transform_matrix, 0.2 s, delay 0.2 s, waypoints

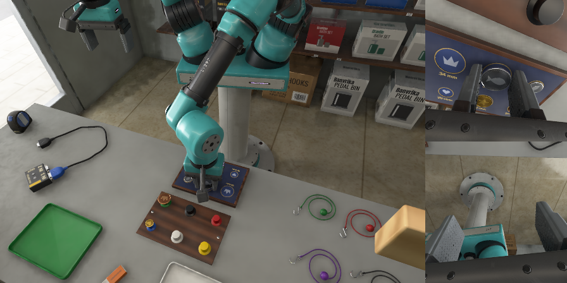R 494 -270 316, 0 0 -100, 0 -100 0, 94. L 698 13 34, 0 0 -100, -1 -100 0, 37. Camera 1085 135 641, -65 -16 -74, -19 98 -5
right matrix: 1.000 0.000 0.000 0.494 0.000 -1.000 0.000 -0.270 0.000 0.000 -1.000 0.316; gripper: 0.094
left matrix: 1.000 -0.007 -0.003 0.698 -0.007 -1.000 0.003 0.013 -0.003 -0.003 -1.000 0.034; gripper: 0.037

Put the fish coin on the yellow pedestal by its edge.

left matrix: 1.000 -0.009 -0.004 0.765 -0.009 -1.000 0.006 0.022 -0.004 -0.006 -1.000 0.064; gripper: 0.033
